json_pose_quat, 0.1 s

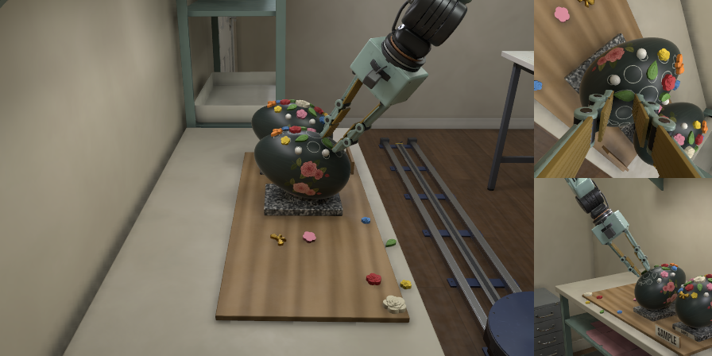R 846 223 1065, 44 -36 -82, 59 -58 57, 33. Base. Camera 965 1257 1446, 4 -90 -43, -100 -4 -1
{"arm": {"position": [0.846, 0.223, 1.065], "rotation": [0.262, 0.877, 0.379, 0.139], "gripper": 0.033}, "base": [0.000, 0.000, 0.000]}

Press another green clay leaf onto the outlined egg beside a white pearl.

{"arm": {"position": [0.844, 0.224, 1.065], "rotation": [0.274, 0.873, 0.377, 0.144], "gripper": 0.028}}
